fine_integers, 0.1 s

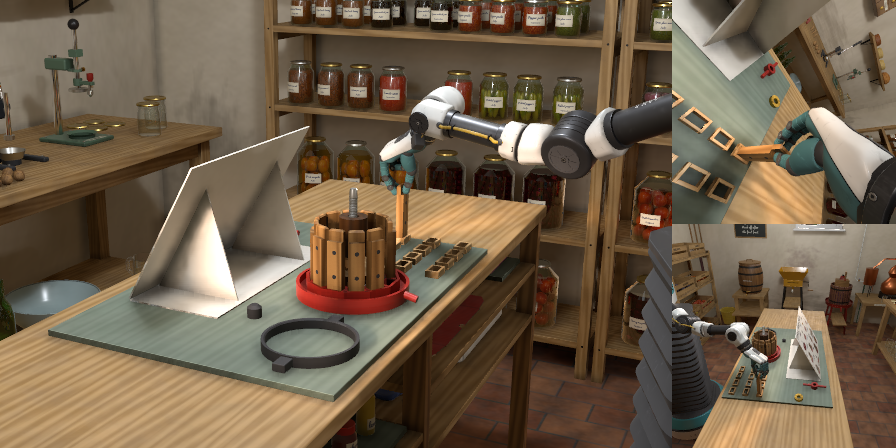R 541 -679 135, -10 -30 -95, 94 -33 0, 6, tips 15 36 125, 24 57 126, 6 57 126, -10 40 65, -21 39 59. Base. Camera 473 1258 639, 10 -95 -29, -99 -11 0
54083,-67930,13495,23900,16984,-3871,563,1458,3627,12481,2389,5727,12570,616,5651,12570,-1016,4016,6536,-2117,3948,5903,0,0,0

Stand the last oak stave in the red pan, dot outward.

54108,-67936,13538,23904,16988,-3872,0,1652,4639,12138,2322,5349,12399,588,5136,12338,-1017,4015,6291,-2116,3948,5618,2,-12,-1
